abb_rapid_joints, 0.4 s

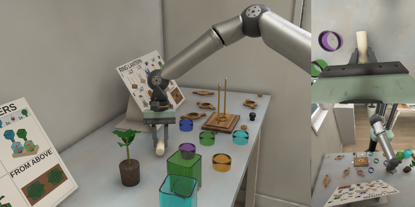R joints 36 60 48 87 -33 56 -96, 603 -7 26, -10 23 -97, 92 40 0, 26. Torso joints 466. Base. Camera 209 742 489, 45 -83 -34, -89 -46 -6
MoveAbsJ [35.7,60.2,47.9,87.2,-33.1,56.3,-95.8], vmax, fine, tool0;
g_MoveTo 26.3;
Set_torso [465.9];
Set_base [0.0,0.0,0.0];

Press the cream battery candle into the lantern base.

MoveAbsJ [37.5,46.2,44.8,96.6,-36.8,54.0,-89.0], vmax, fine, tool0;
g_MoveTo 0.3;
